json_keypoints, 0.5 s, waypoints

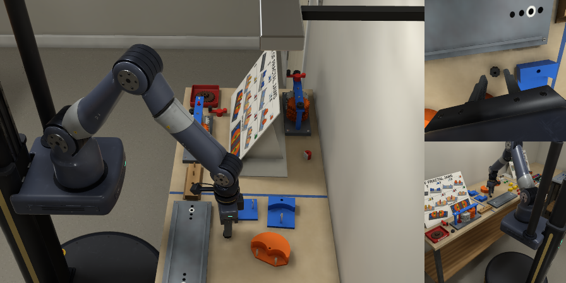R 507 -160 846, 0 1 -100, -14 99 1, 39. Base. Camera 527 -1120 2022, -4 75 -67, 100 4 -2
{"arm": {"points": [507.0, -160.2, 965.6, 511.1, -188.9, 845.5, 502.7, -130.3, 845.8]}, "base": [0.0, 0.0, 0.000]}

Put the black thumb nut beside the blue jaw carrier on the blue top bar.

{"arm": {"points": [506.6, -161.5, 940.6, 511.3, -187.2, 820.5, 503.7, -134.6, 820.7]}, "base": [0.2, 0.0, 0.000]}
